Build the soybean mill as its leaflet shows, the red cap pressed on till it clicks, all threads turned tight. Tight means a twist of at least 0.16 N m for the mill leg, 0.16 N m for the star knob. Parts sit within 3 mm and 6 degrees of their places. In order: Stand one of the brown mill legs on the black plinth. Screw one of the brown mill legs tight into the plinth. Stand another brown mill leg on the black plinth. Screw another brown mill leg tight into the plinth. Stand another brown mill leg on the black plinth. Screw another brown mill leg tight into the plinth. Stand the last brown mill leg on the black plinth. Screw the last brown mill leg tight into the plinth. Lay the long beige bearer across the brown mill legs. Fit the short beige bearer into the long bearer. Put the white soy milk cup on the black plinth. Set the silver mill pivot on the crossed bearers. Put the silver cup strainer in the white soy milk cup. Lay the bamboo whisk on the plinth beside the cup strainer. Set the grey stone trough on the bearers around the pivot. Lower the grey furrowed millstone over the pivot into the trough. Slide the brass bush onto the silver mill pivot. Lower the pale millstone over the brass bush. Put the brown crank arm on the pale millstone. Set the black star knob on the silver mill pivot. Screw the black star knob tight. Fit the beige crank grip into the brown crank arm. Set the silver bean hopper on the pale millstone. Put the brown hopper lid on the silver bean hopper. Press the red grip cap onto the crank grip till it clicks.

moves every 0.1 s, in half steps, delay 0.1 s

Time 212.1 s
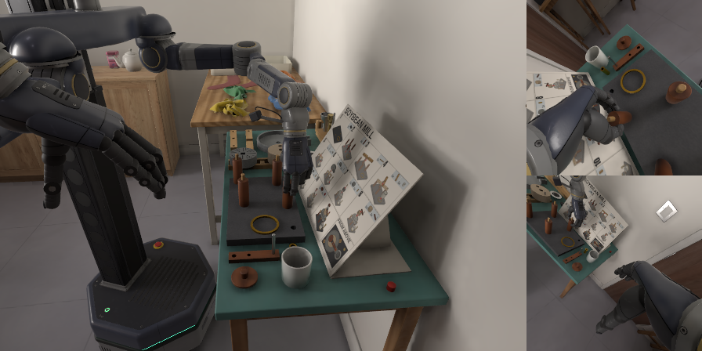C531 R452552328500600500594500534096t515488623i521606624m504606625r487607622l472604602e381550349 L517616431498596528494472596024t516471624i523433625m506432625r490460564l479461558e486547512

L499498503500504500500t503469488i497516496m500519493r500500497l500500498
Lt502472489i497514496m500517493r500500497l500500498
L497498503502502499500t501468486i497516495m499519492l500500498
Lt502464484i497518494m499520491r500499497l500499498
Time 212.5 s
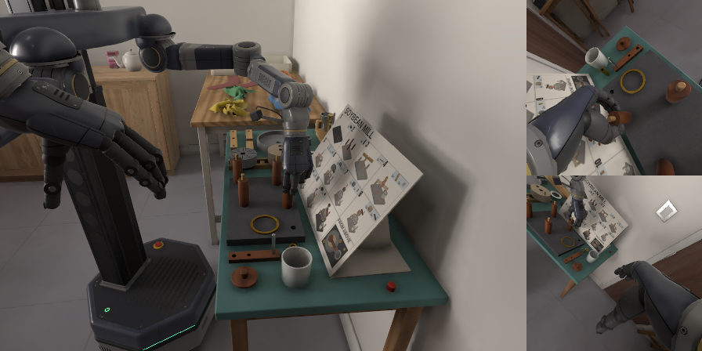C531 R452552328500600500594500534096t515488623i521606624m504606625r487607622l472604602e381550349 L517616431499596527496473596024t517472624i524434625m507432626r490460561l479461555e487548512

Lt502462482i497520493m499521490l500499498
hold
Lr499499499l500499498
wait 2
Li497519493r500499499l500499500
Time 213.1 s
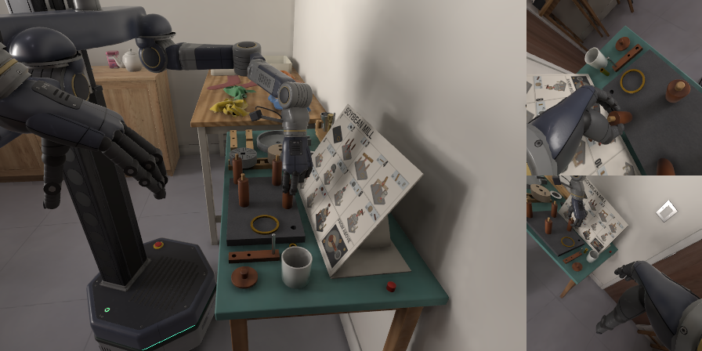C531 R452552328500600500594500534096t515488623i521606624m504606625r487607622l472604602e381550349 L517616431499596527497473596024t516471624i524434625m506432626r490459557l478459551e487548512

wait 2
L497498503503524501500
L497498503503542501500
L495498504500532500500t500463482r500499499
hold
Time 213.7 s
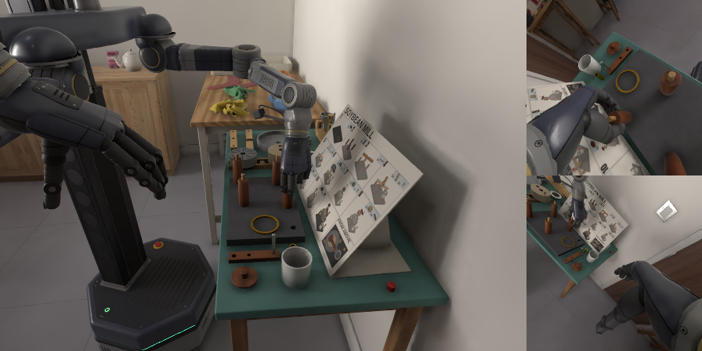C531 R452552328500600500594500534096t515488623i521606624m504606625r487607622l472604602e381550349 L517616431504596527514473595023t520471624i524433625m506433625r490458556l478458551e486549510

hold
L495498504503524501500t496463483i498520493
L495498504503544501500
L495498504503532501500
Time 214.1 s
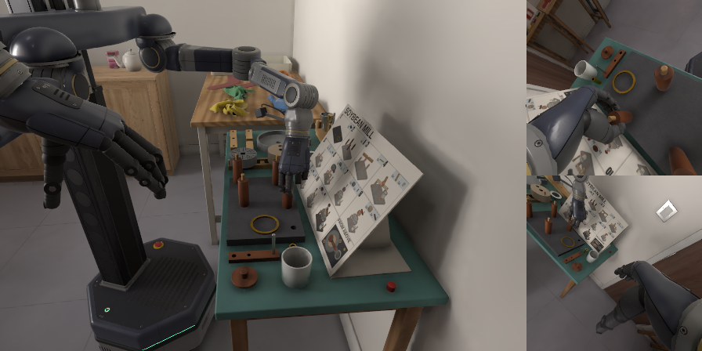C531 R452552328500600500594500534096t515488623i521606624m504606625r487607622l472604602e381550349 L517616431508596525527473593023t520471624i524433625m506433625r490457556l478458551e486550509

hold
L495498504503504501500t495463482
hold
Lt494464482
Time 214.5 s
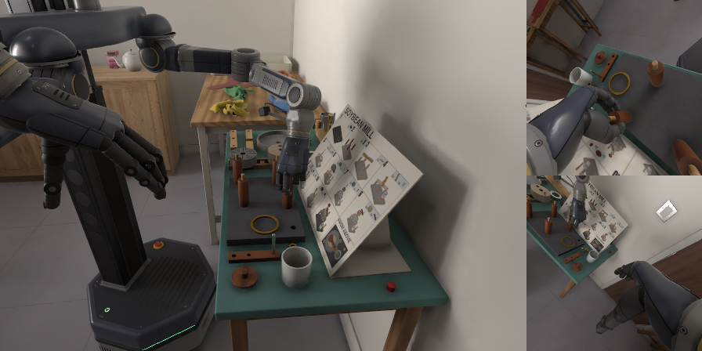C531 R452552328500600500594500534096t515488623i521606624m504606625r487607622l472604602e381550349 L517616431510596525535473590023t520471624i525434625m505433625r490457556l478458551e485551507

L495498504502506499500e498494490
L495498504502524499500e494496476
L495498504503542501500t493464483
L495498504503532501500
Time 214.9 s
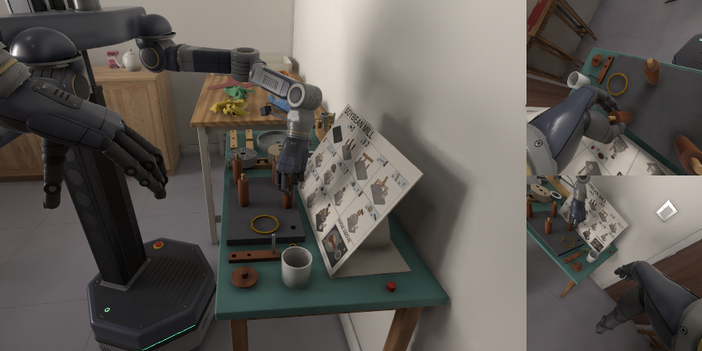C531 R452552328500600500594500534096t515488623i521606624m504606625r487607622l472604602e381550349 L517616431513596523545473585022t521470624i525434625m505433625r490457556l478458551e485551506

hold
Lt489464483m501520491
hold
Lt495472489i497514496m501516494
Lt496490497i499505499m501506498
Lt500501500i500499500m500499500
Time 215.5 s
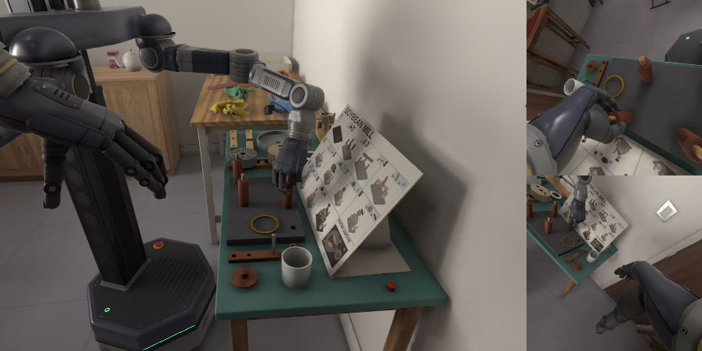C531 R452552328500600500594500534096t515488623i521606624m504606625r487607622l472604602e381550349 L517616431515596522553473581022t521470624i525434625m504433625r490457556l478458551e484551504

Lt500502500i500498500m500498500
Lt499503500i500497500m500496500
Lt499504500i500496500m500495500
L499498503t496509500i499492500m501492500r500502504l501502503
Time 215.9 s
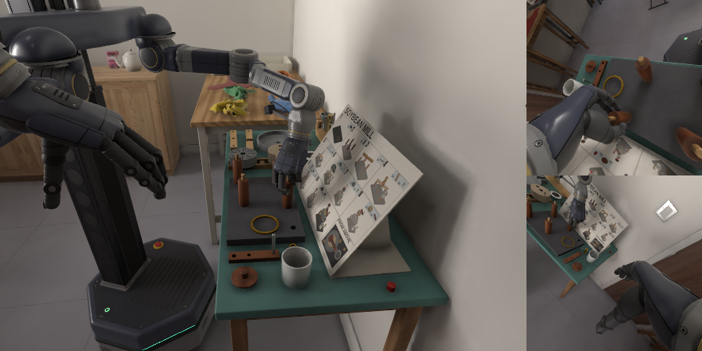C531 R452552328500600500594500534096t515488623i521606624m504606625r487607622l472604602e381550349 L517615431515596523553473580027t522473624i525431625m504431625r490457556l478458551e484551503

L499496503t495507500i499495500m501495500r500501504l500501503
L499496503500502500500t495505500i499498500m502499500r500502507l500501504
Ll500501502
Lm501501500r500500504l501502504
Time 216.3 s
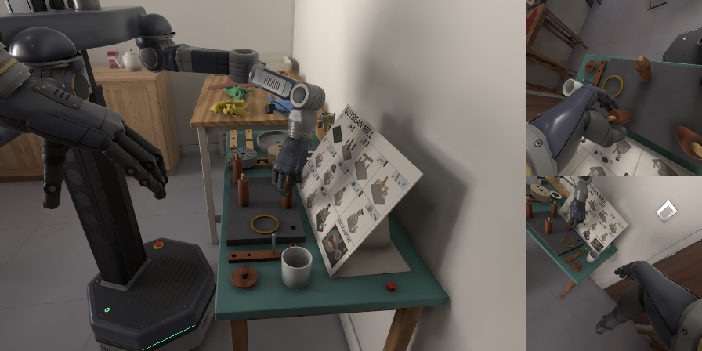C531 R452552328500600500594500534096t515488623i521606624m504606625r487607622l472604602e381550349 L517615432515596523554472579041t517480624i524425625m505424625r490459560l478459554e484551502

Lt499500500r500500502
Lr500500502l501501504
L497496503r500500502l500500502
L497482503r500500502
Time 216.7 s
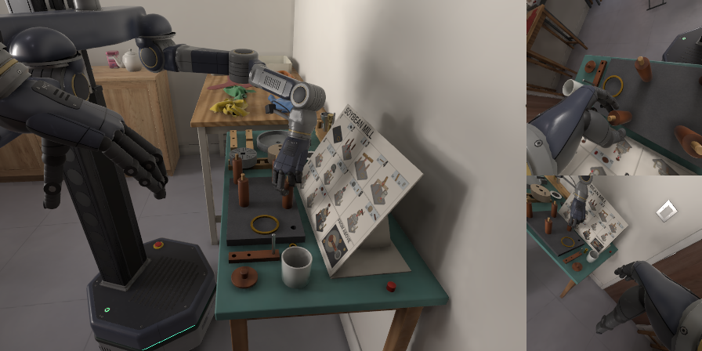C531 R452552328500600500594500534096t515488623i521606624m504606625r487607622l472604602e381550349 L517615432515596523554472579040t516481624i524426625m506426625r490459564l479461558e484551502

L497464503
L497442503
Re502500499 L499428512500498500500e504460509
L492434541500488500500
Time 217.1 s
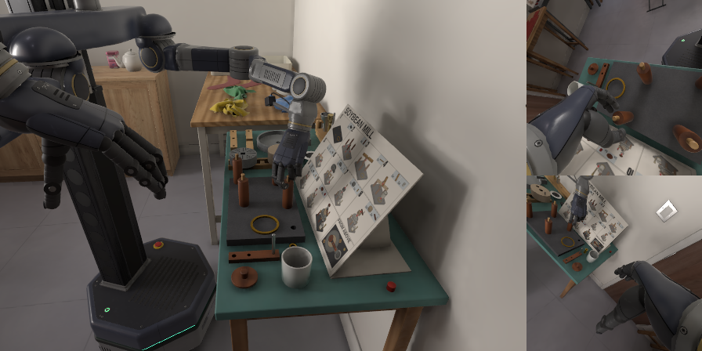C531 R452552328500600500594500534096t515488623i521606624m504606625r487607622l472604602e381550349 L517608432515596523554472579040t516481624i524426625m506426625r490459566l478461559e484548503

L484452573500478500500
L481472591500472500500
L481488596500470500500e502482615
L481500587499472503500e495486598
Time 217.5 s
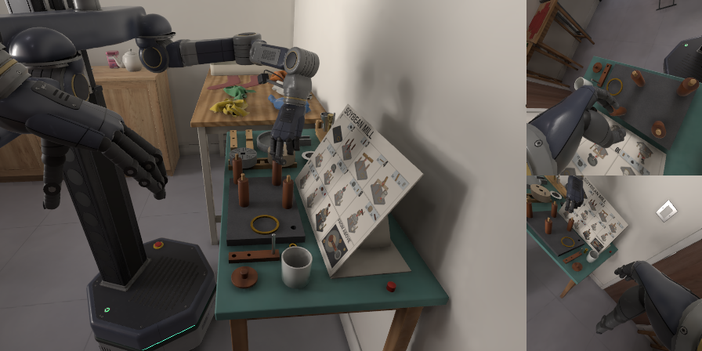C531 R452552328500600500594500534096t515488623i521606624m504606625r487607622l472604602e381550349 L514597445513596525542472586040t516481624i524426625m506426625r490459566l478461559e487541522

L483510571499478503500
L487522549500484500500
L491528530500490500500
L496524517
